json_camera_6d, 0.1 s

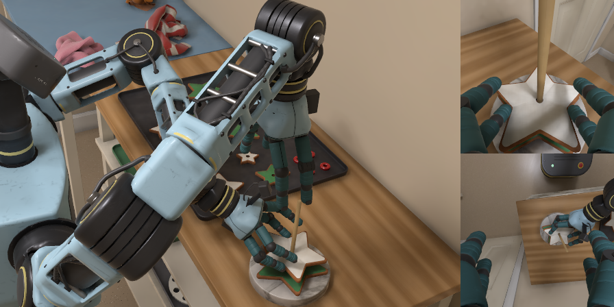R 64 23 864, -4 79 61, -37 -58 73, 112, tips 19 -66 131, 19 66 131, -19 66 131, -19 -66 131. L 110 171 1143, 81 54 21, -19 59 -78, 80, tips 19 48 131, 19 -48 131, -19 -40 131, -19 46 131. Base. Camera 912, 4 -79 -61
{"right": {"position": [0.064, 0.023, 0.864], "rotation": [-0.929, 0.195, -0.315, -0.368, -0.580, 0.727], "gripper": 0.112, "thumb": [0.019, -0.066, 0.131], "index": [0.019, 0.066, 0.131], "middle": [-0.019, 0.066, 0.131], "ring": [-0.019, -0.066, 0.131]}, "left": {"position": [0.110, 0.171, 1.143], "rotation": [0.551, -0.597, -0.583, -0.190, 0.590, -0.785], "gripper": 0.080, "thumb": [0.019, 0.048, 0.131], "index": [0.019, -0.048, 0.131], "middle": [-0.019, -0.040, 0.131], "ring": [-0.019, 0.046, 0.131]}, "base": [0.000, 0.000, 0.000]}

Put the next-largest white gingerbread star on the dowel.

{"right": {"position": [0.064, 0.023, 0.864], "rotation": [-0.929, 0.195, -0.315, -0.368, -0.579, 0.727], "gripper": 0.112, "thumb": [0.019, -0.066, 0.131], "index": [0.019, 0.066, 0.131], "middle": [-0.019, 0.066, 0.131], "ring": [-0.019, -0.066, 0.131]}, "left": {"position": [0.108, 0.186, 1.154], "rotation": [0.552, -0.596, -0.583, -0.191, 0.590, -0.785], "gripper": 0.080, "thumb": [0.019, 0.048, 0.131], "index": [0.019, -0.049, 0.132], "middle": [-0.019, -0.026, 0.130], "ring": [-0.019, 0.032, 0.131]}, "base": [0.000, 0.000, 0.000]}
